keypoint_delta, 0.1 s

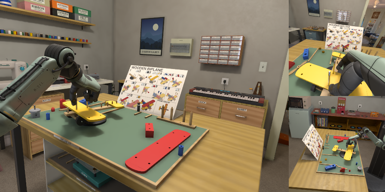R -258 209 776, -30 88 36, 75 -2 66, 36, tips 19 18 149, 20 95 150, 8 52 89, -14 49 80. Base. Camera 332, 1 22 98, 100 -5 0

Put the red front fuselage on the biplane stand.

R512491474496501496502501502t500500501i500500500m500500500r500500499 B500500500
